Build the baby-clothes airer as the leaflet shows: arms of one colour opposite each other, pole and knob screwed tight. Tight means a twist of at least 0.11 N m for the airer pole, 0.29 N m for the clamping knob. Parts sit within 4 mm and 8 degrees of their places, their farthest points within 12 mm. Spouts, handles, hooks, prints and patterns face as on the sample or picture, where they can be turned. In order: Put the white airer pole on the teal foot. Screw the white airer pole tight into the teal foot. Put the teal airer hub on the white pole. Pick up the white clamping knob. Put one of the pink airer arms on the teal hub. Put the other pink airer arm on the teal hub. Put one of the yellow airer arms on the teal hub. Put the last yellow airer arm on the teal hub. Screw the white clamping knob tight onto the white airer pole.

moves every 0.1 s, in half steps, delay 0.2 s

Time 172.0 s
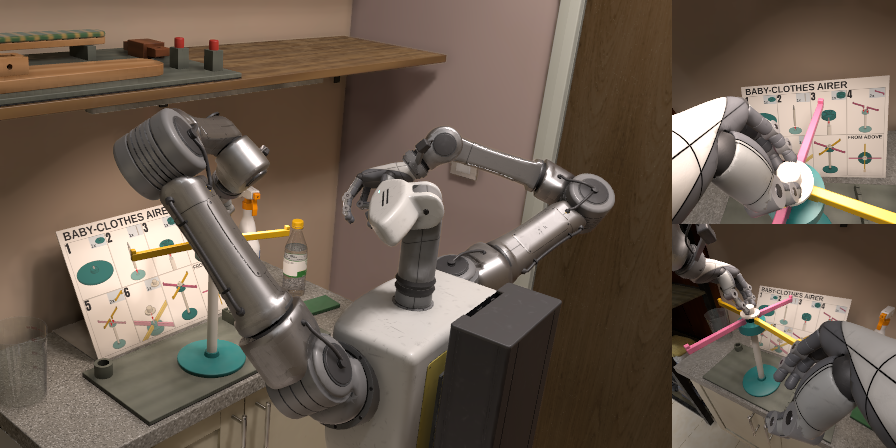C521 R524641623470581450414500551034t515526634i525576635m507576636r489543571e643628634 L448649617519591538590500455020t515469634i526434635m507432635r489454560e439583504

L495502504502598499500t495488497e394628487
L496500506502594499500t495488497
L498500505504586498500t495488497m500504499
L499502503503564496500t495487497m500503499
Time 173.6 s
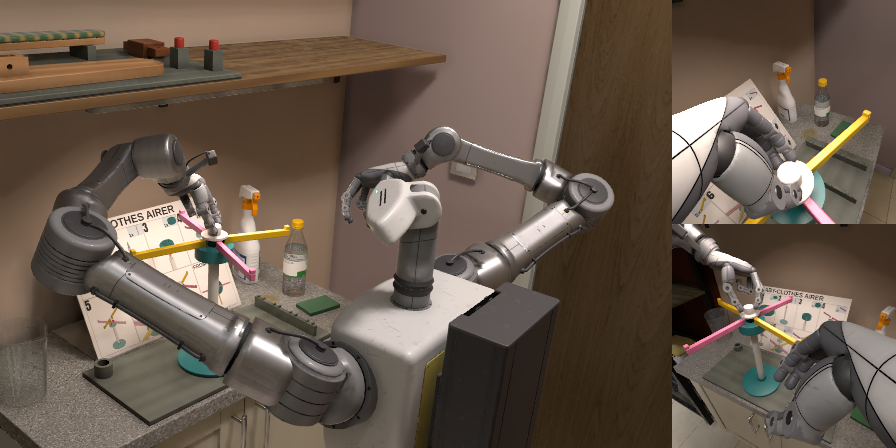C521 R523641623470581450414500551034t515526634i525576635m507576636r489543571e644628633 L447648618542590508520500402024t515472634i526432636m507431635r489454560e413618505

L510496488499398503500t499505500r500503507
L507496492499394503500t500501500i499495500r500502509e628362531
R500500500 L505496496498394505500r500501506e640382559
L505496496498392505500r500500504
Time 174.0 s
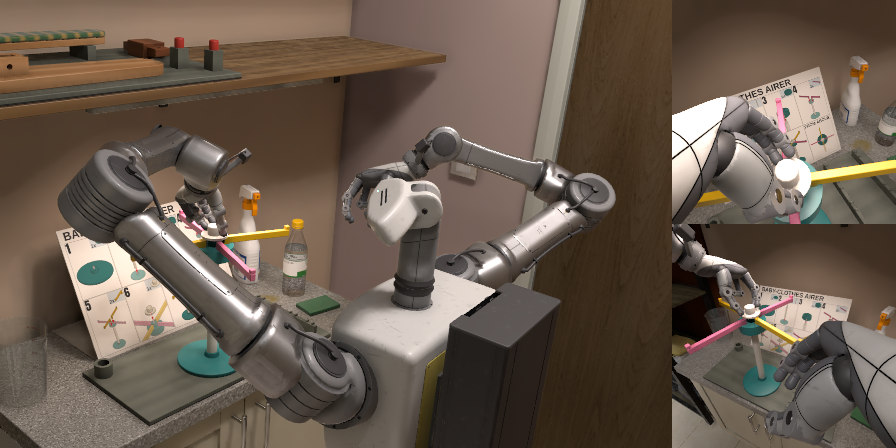C521 R524641622470581450414500551034t515526634i525576635m507576636r489543571e644627633 L448648617529590531575499434038t514477634i526423636m507423635r489456565e427594500

L507496497497392504500r500500502
L507498497497392504500e626464613
L508500498495392503500r500500501e616490620
L509498500496392502500e597514622
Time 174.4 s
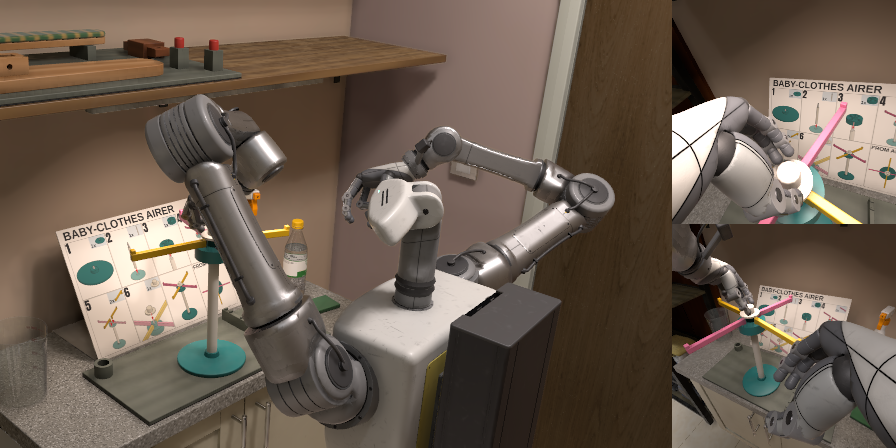C521 R524641623470581450414500551034t515526634i525576635m507576636r489543571e643627634 L448648617500591542600499502037t514476634i525423636m507423635r489457571e453575514

L511500504496398500500e574534615
L508502503497410499500
L507506501497432499500
hold
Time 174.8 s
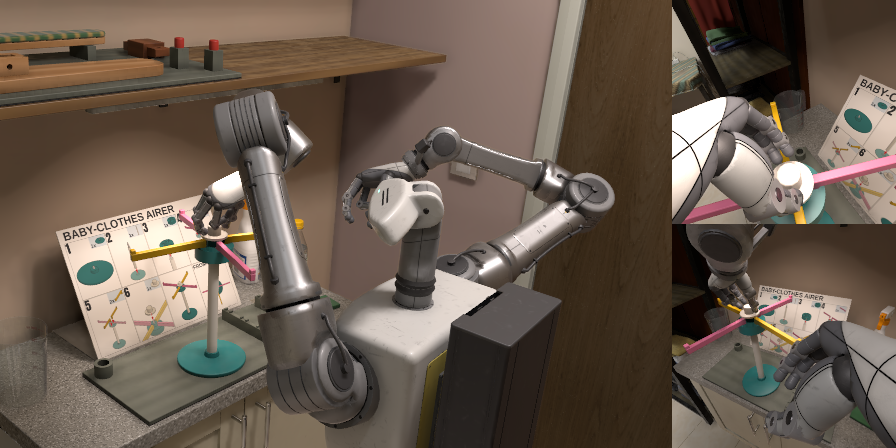C521 R524641623470581450414500551034t515526634i525576635m507576636r489543571e643627634 L448648617471592527568500574037t514476634i525423636m507423635r489457571e474578541

L503500496500490500500
hold
hold
L501500497500504500500t500497500i500505499m500503500
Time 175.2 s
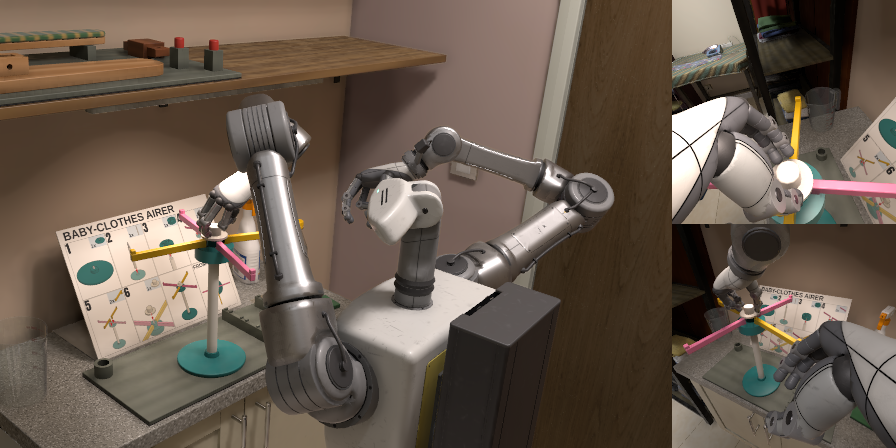C521 R524641622470581450414500551034t515526634i525576635m507576636r489543571e643627634 L449648617467592522555500583037t514476634i525423636m507423635r489457571e476581545

L499500498499508498500t501495500i500506499m500505500
L500500496500508500500i500506500
L500498496500506500500t501496500i500504500m500505500
L500498496500504500500t501496500i500504500m500504500
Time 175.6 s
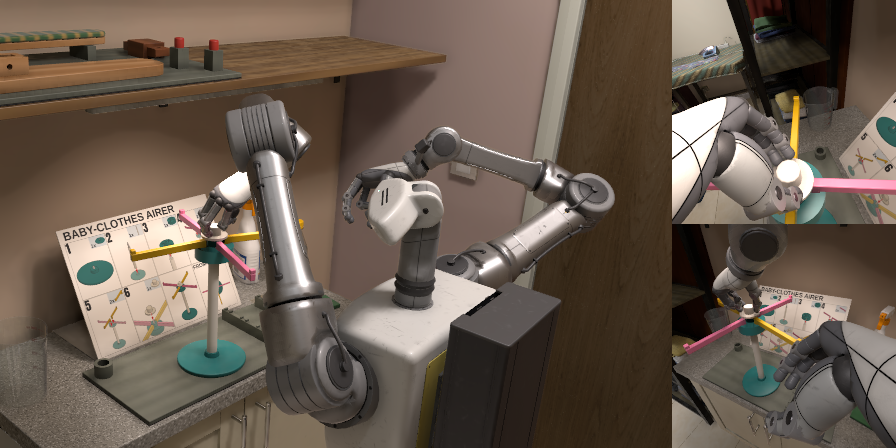C521 R524641623470581450414500551034t515526634i525576635m507576636r489543571e643627634 L449649617468592523559500581028t515472634i525428635m507427635r489457571e475580544

L500498496500510500500i500505500m500505500
L497498495500538500500t500499500m500505500
L497498493500570500500t500499500i500500499m499500500
L493498490500596500500t500494498i500502499m500501499r500500499e445464404
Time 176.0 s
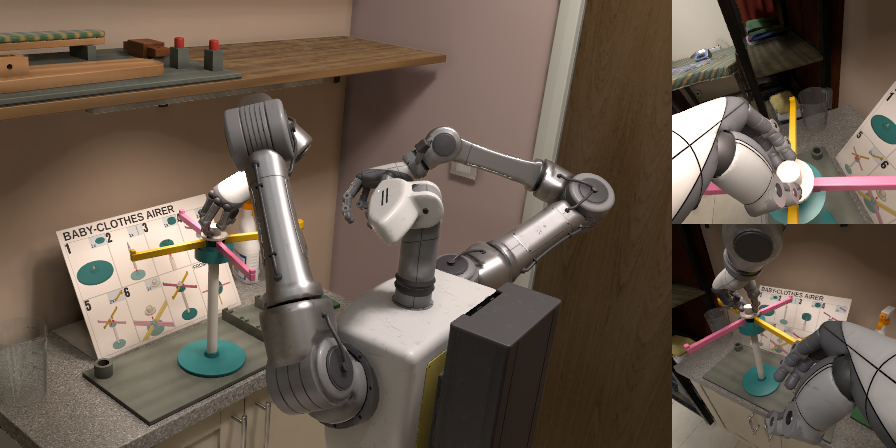C521 R524641623470581450414500551034t515526634i525576635m507576636r489543571e643627634 L449649617470592525564500577023t515470634i525431636m507431635r489457571e475580543

L492500493500612500500t501488497i499503498m500503498r500500497e422476389
L491498495500620500500t501487497i499505499m500504499e394500382
L492498497499622498500t501488497i499505499m500505499r500500497e373530384
L491498500501622497500t501489498i499506499r500500497
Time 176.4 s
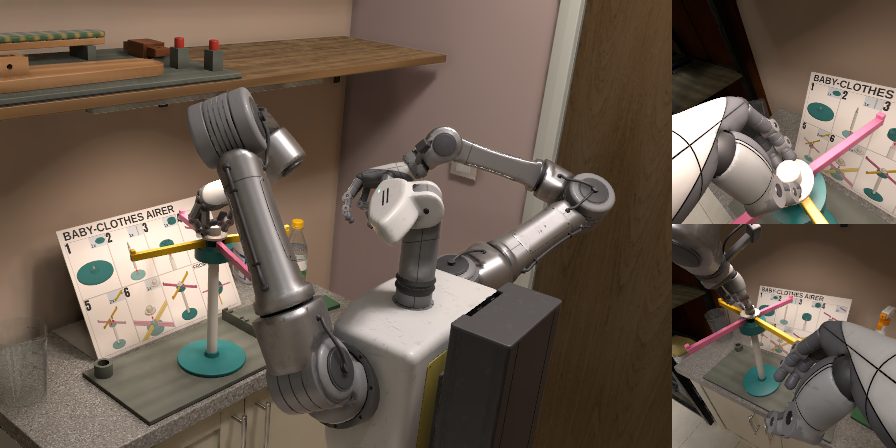C521 R524641623470581450414500551034t515526634i525576635m507576636r489543571e643627634 L448649617492592538598501518021t515468634i525431635m507431635r489457570e465573526

L492500502501620497500t500490497m500506498r500500497
L495500503501614497500t500490497r500500497
L495500504502610499500t500490497r500499497e376632473
L495498504503602496500t500490497r500499497
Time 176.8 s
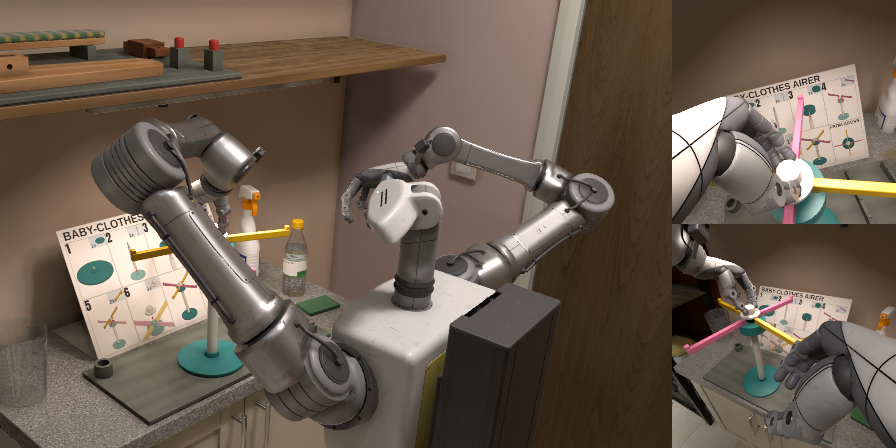C521 R523641622470581450414500551034t515526634i525576635m507576636r489543571e644628634 L448649617526593527572500431020t516468634i525431635m507431635r489457566e431590502

L497498504503592496500t500490497r500499497
L499500503503564496500t500489497m500505498
L500498500503532496500t500489497r500499498
L503498496t500488497
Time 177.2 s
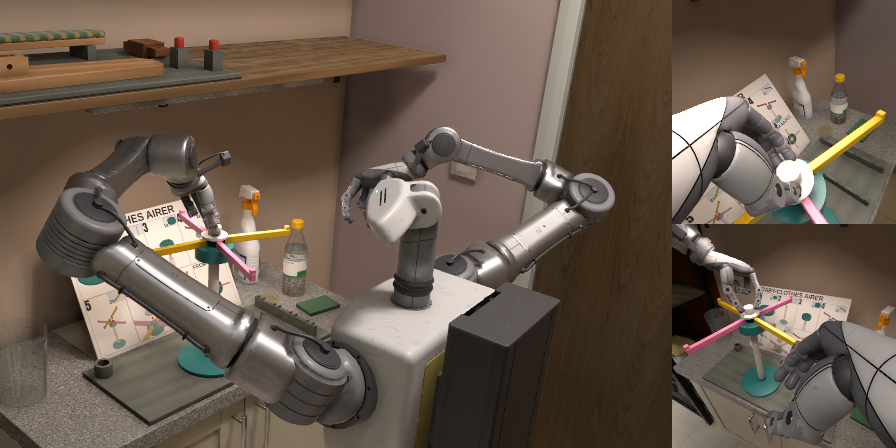C521 R523641623470581450414500551034t515526634i525576635m507576636r489543571e644627633 L447649618537593507519500402021t515469634i525432635m507432635r489455562e415614505

L503498496499500498500t500488497r500499499
Lt500489497r500499499
Lt500490498i500504499m500504499
L501498497500502500500t500495499i500502499m500502499
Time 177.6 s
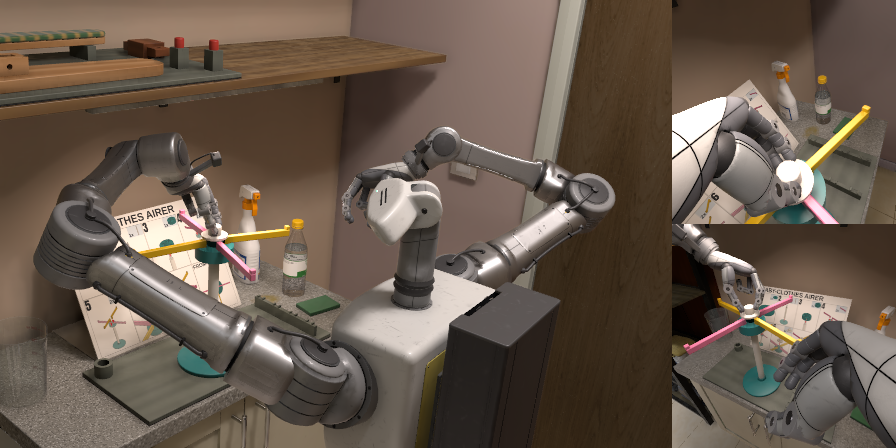C521 R524641623470581450414500551034t515526634i525576635m507576636r489543571e644627633 L448649618538592506515500401020t515469634i525432635m507431635r489454561e414615505

L501498497500506500500t500500499i500499500m500499500r500501501
Lt500501500
L501496497500498500500i500499500m500499500
L501494493500476500500t500501500i500499500m500499500
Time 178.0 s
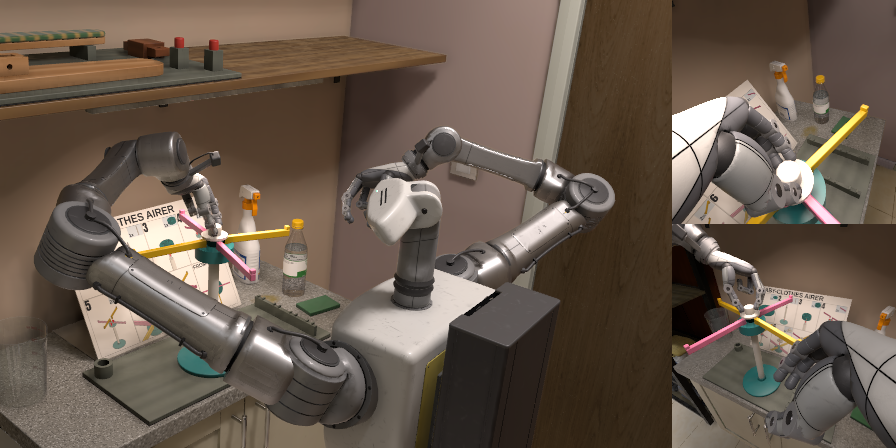C521 R524641623470581450414500551034t515526634i525576635m507576636r489543571e644627633 L448649618538592505513500401023t515470634i525431635m507431635r489454561e414616506

L502496490500448500500t500501500i500498500m500498500e532432469
L506496488500422500500t499505500i500493500m500494500r500500501e560392469
L506496490501404502500i500493500m500494500r500501505
L509496491501396502500r500502507
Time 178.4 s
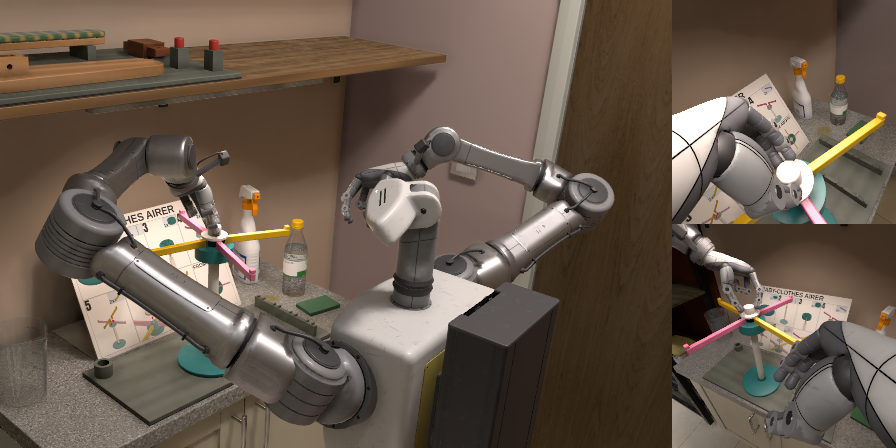C521 R523641623470581450414500551034t515526634i525576635m507576636r489543571e644628633 L447649617537592514536500407026t515471634i525430635m507429635r489455561e417610503

L507496492499394503500r500502507
L504498494499392503500r500501505e637396567
L505498496499392503500r500500503
L507498497499392503500
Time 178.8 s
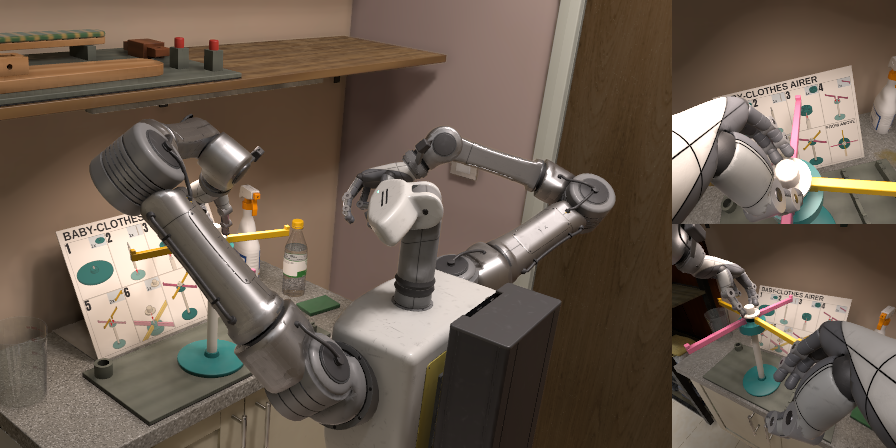C521 R524641623470581450414500551034t515526634i525576635m507576636r489543571e644628634 L448648617519592534588499453036t514476634i525423635m507423635r489457568e437585504

L507498497499392503500e620476611
L508498498497392504500r500500501e609498616
L509498500496394502500e591522618
L510502502498402501500e567538610
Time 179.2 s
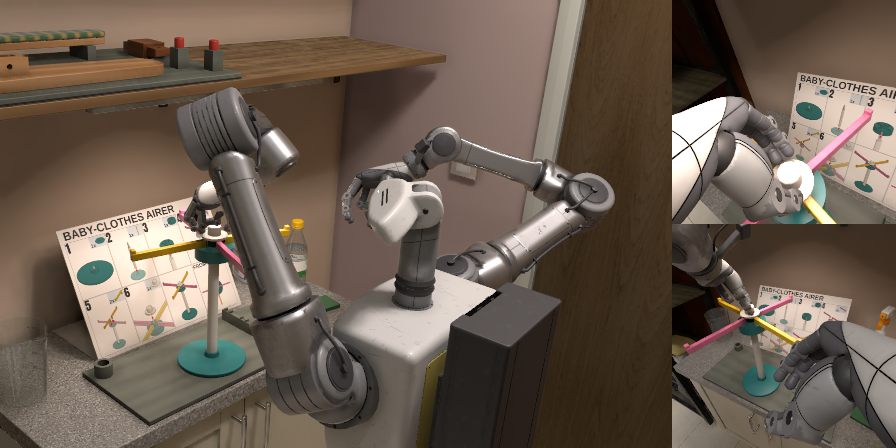C521 R524641623470581450414500551034t515526634i525576635m507576636r489543571e643627634 L448648617486592537593499536036t514476634i525423635m507423635r489457571e467573527

L507504501498414501500e544546596
L504504500498442501500
L504502498500474500500
L502500495
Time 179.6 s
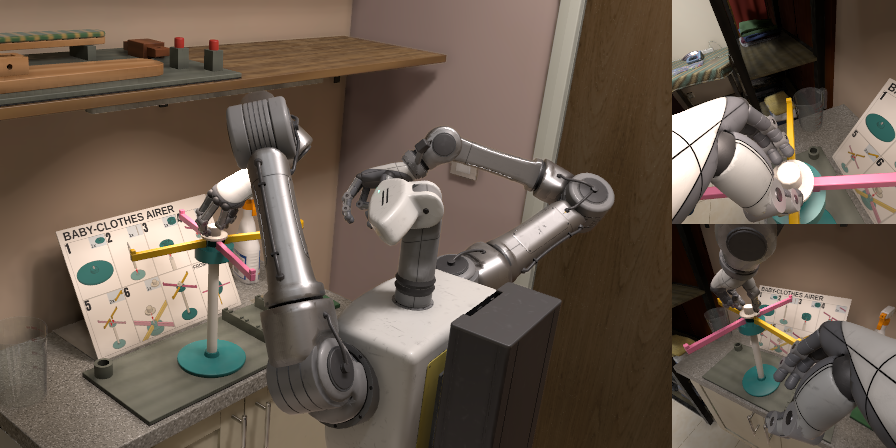C521 R524641623470581450414500551034t515526634i525576635m507576636r489543571e643627634 L449648617468592522558500582037t514476634i525423635m507423635r489457571e477580545

L502498495500500500500
hold
hold
hold
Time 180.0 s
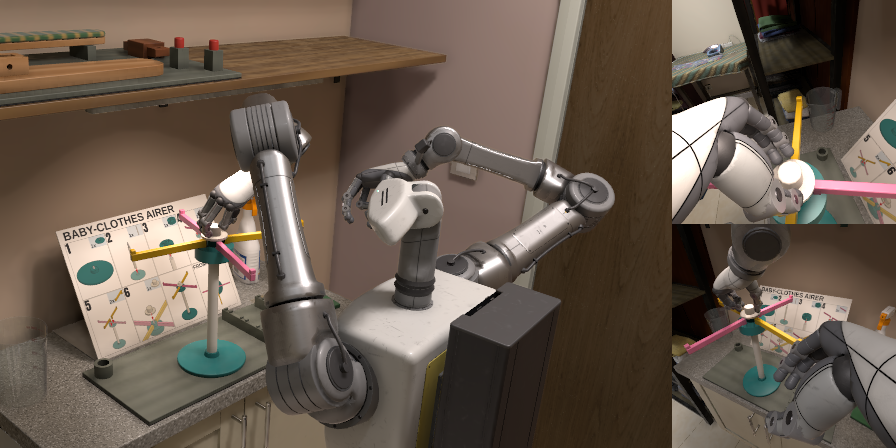C521 R524641622470581450414500551034t515526634i525576635m507576636r489543571e643627634 L449648617467592522555500583037t514476634i525423635m507423635r489457571e477580545

L500500496
L499500494500502500500t500497500i500502500m500501500
L500498496500504500500t501495500i500505500m500504500
L500498496500508500500t501495500
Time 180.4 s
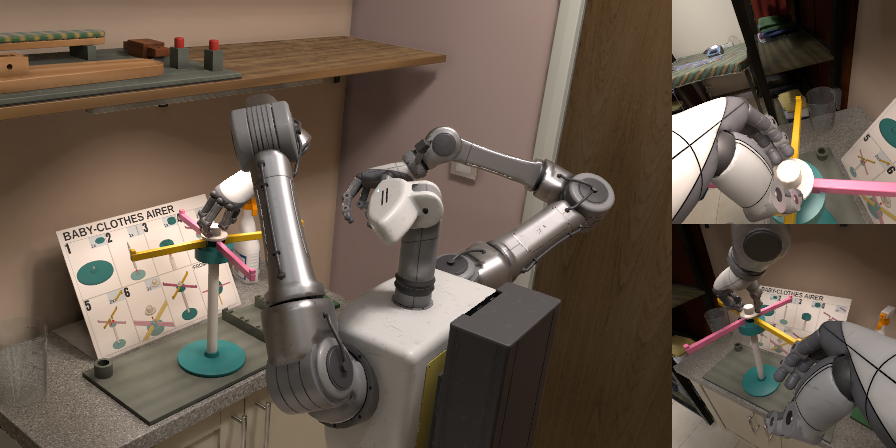C521 R524641623470581450414500551034t515526634i525576635m507576636r489543571e643627634 L449649617467592522556500583036t514476634i525423635m507423635r489457571e477581545

Lt501495500i500505500m500504500
L500498496500506500500t501496500i500505500m500504500
Lt501496500i500505500m500504500
L500498496502514499500t500501500i500505500m500504501
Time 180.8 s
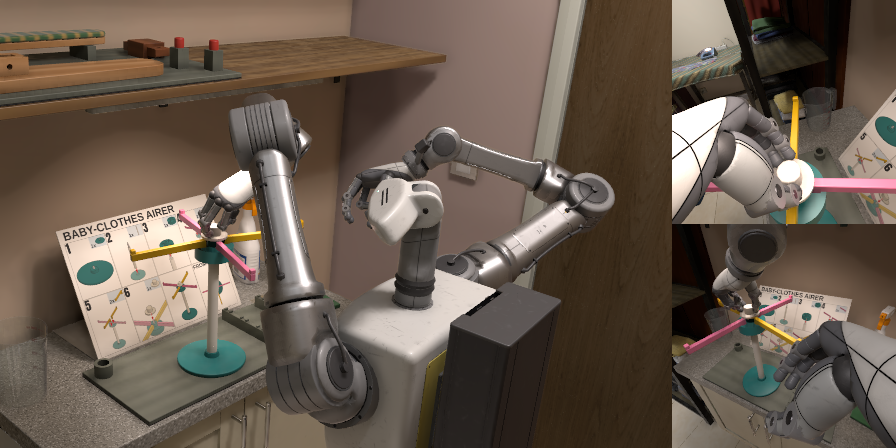C521 R524641623470581450414500551034t515526634i525576635m507576636r489543571e643627634 L449649617468592523560501580025t515470634i525430635m507428635r489457571e477580544

L497498495502544499500i500500499m500504501
L494498492500576500500t500496499i500502499m499500500
L493498490500602500500t501491498i499504499m500502499r500499498e440466400
L492500493500614500500t501486497i499506499m500503498r500500497e416480385
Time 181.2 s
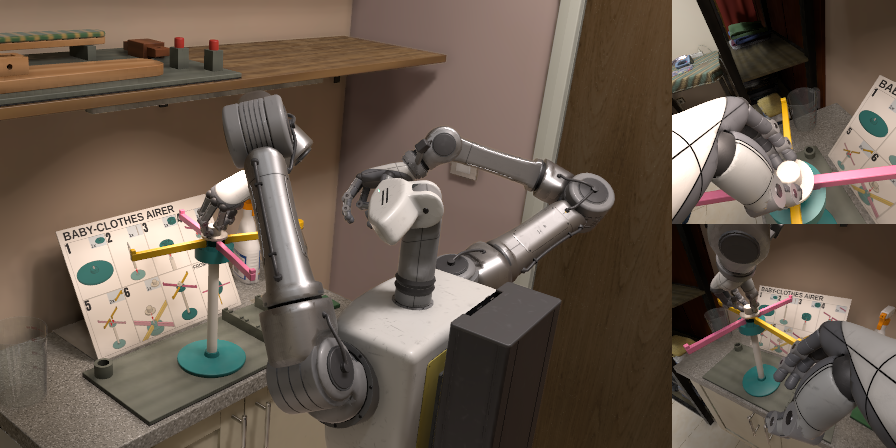C521 R524641623470581450414500551034t515526634i525576635m507576636r489543571e643627634 L448649617474592529575500567023t515471634i526431635m507432636r489457571e475577540

L490498494500620500500t501487497i499506499m500505498r500500497e390504382
L489498496499622498500t501488497i499507498r500500497e367534387
L490500498499620498500t501489497r500500497e354568400
L492500502501618497500t500489497r500500497e350600419
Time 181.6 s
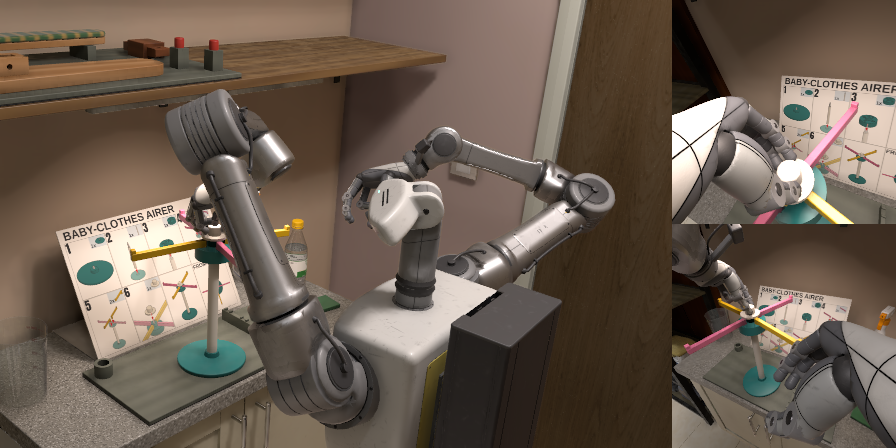C521 R524641623470581450414500551034t515526634i525576635m507576636r489543571e643627634 L448649617507592537598500482020t516468634i526432636m507431635r489457568e452575512

L493500503502614499500t500489497r500500497e358624446
L493500503502608499500t500489497r500499497e373640477
L494498505501600497500t500489497r500499497e397642508
L495498504502590495500t500489497r500499497e424628530
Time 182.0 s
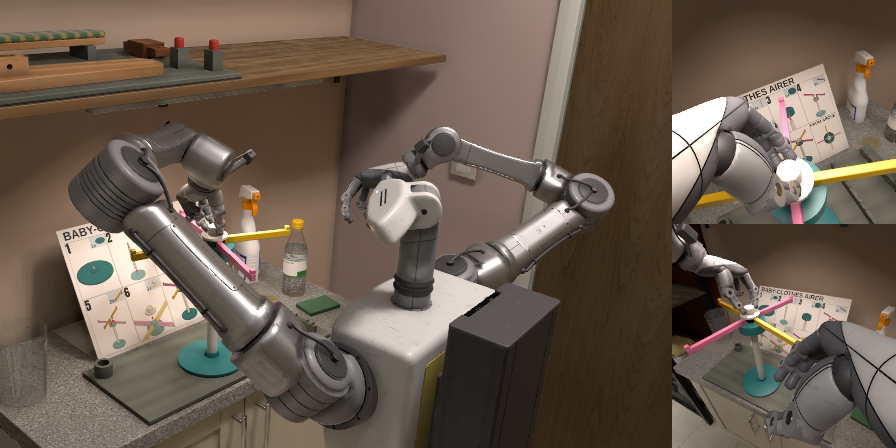C521 R523641623470581450414500551034t515526634i525576635m507576636r489543571e644628634 L448649617529593523562500422020t516468634i526432635m507431635r489456565e430591502

L499500503502558495500t500489497
L499498498503524496500t500489497r500499498
Lt500488497r500498499
Lt500488497
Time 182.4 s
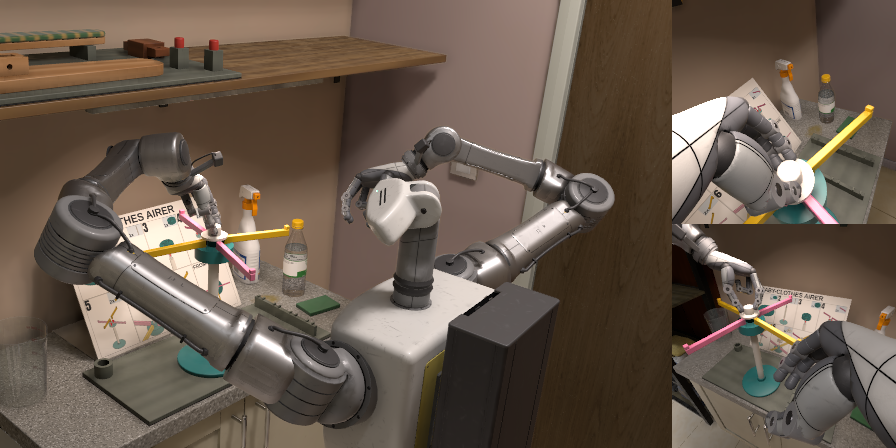C521 R523641623470581450414500551034t515526634i525576635m507576636r489543571e644627633 L447649618537592506516500401020t515468634i526432635m507432635r489455561e415614505

L501498497499500498500t500489497
Lt500491498i499506499m500503499
L501498497500504500500t500496499i500502499m500501499
L501498497500508500500t500501500i500499500m500499500
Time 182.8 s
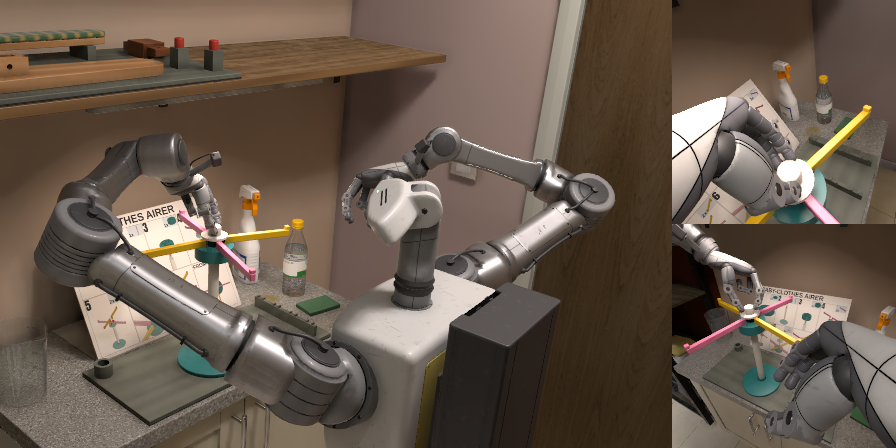C521 R524641623470581450414500551034t515526634i525576635m507576636r489543571e644627633 L447649618538592506515500401020t515468634i526432635m507432635r489453560e415614505

L501498497500504500500
L501496497500496500500t500501500i500499500m500499500
L502496495500470500500i500499500m500499500
L503496492500442500500t500502500i500497500m500497500
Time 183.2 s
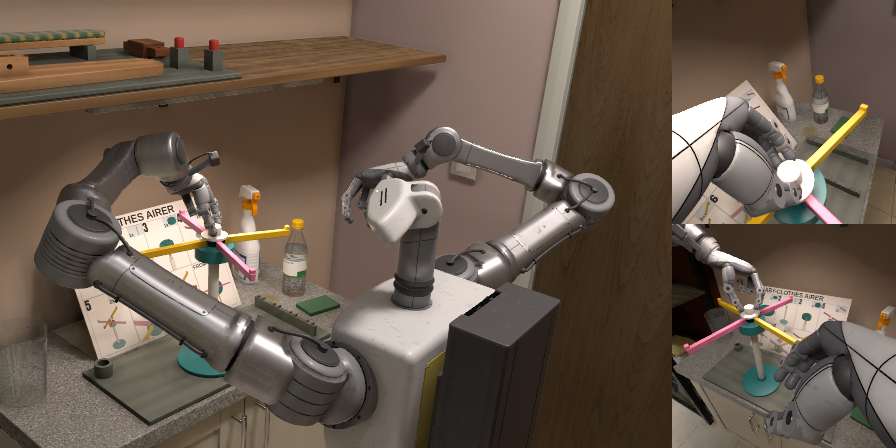C521 R524641623470581450414500551034t515526634i525576635m507576636r489543571e644627633 L447649618538592505514500401023t515470634i526431635m507430635r489453560e414615505

L506498490500416500500t499506499i500493500m500494500r500501503e567388472
L508498489500402500500t499507499i500493500m500494500r500501505e598362491
L508496489501396502500t499504500m500495500r500501506e622360519
L505496493499394503500r500501506e635378546
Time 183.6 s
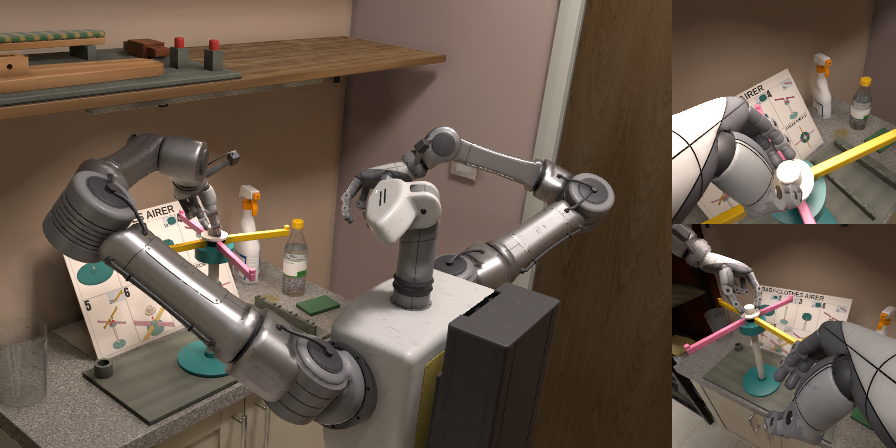C521 R523641622470581450414500551034t515526634i525576635m507576636r489543571e644628633 L448649617534592521554499416031t515474634i526426635m507426635r489454562e421602501

L504496494499392503500r500501505
L505498496499392503500t500499500r500502504
L506498495499392503500e630456604
L507498497497392504500
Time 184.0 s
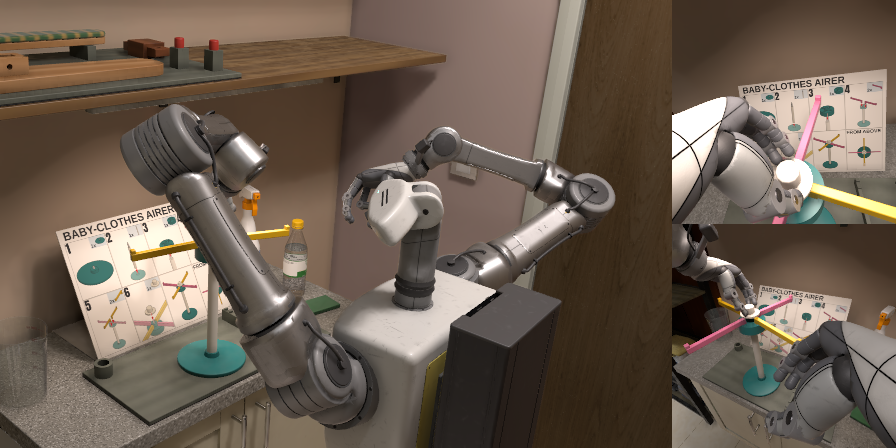C521 R524641623470581450414500551034t515526634i525576635m507576636r489543571e644628634 L448648617511592538597499474038t514477634i526423635m507423635r489455569e446578508

L509498500497392504500r500500501
L510500502499394503500
L507502501498404501500e539548608
L506504499498418501500
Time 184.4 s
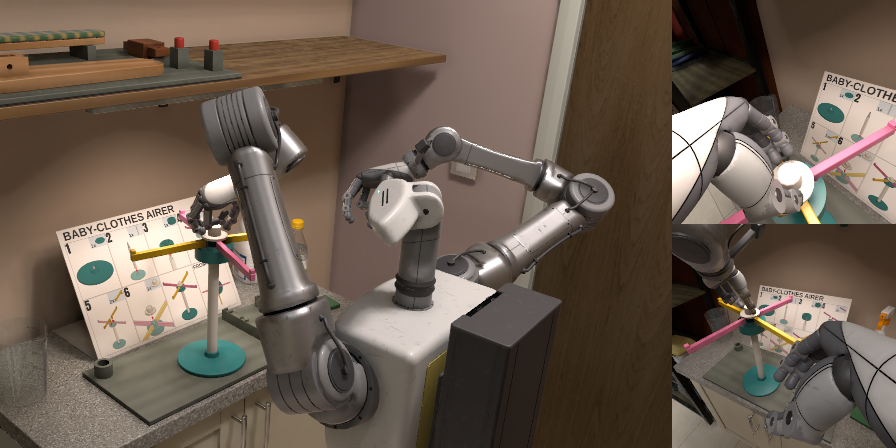C521 R524641623470581450414500551034t515526634i525576635m507576636r489543571e643627634 L448648617478592533583500555037t514476634i526423635m507423635r489457571e472574534

L504504498500448500500
L504502498500478500500
hold
hold
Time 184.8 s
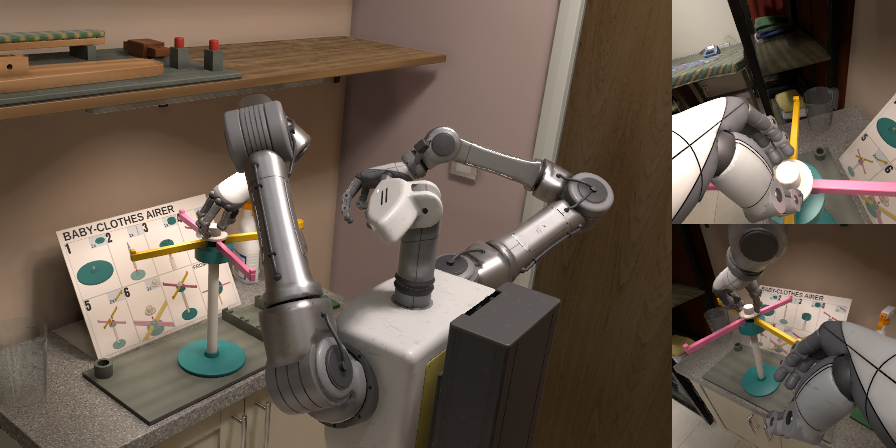C521 R523641623470581450414500551034t515526634i525576635m507576636r489543571e643627634 L448649617467592522556500583037t514476634i526423635m507423635r489456571e475581545

L500500496500504500500t500499500i500502500
L498500496500508500500t501496500i500505500m500504500
L500498496500508500500i500505500
L501498497500506500500t501496500i500505500m500499500
